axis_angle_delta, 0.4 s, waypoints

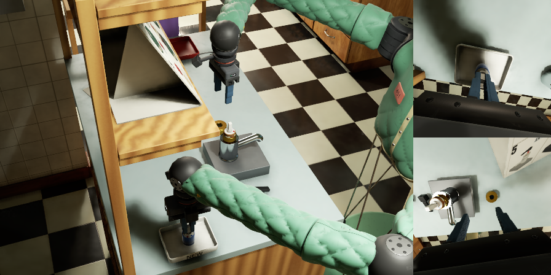R 699 -126 193, 0 0 -100, 32 -95 0, 60. L 855 278 65, 0 0 -100, -98 -18 0, 9. Base. Camera 933 1124 1185, -11 -72 -68, -99 14 1

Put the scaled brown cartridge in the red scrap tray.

right position: -0.1 9.7 2.0; rotation: 0.01 0.02 -1.00 7.2; gripper: 2.7
left position: 0.0 0.1 -0.1; rotation: -0.91 0.41 -0.04 0.1; gripper: 0.0
base: 0.0 0.0 0.0
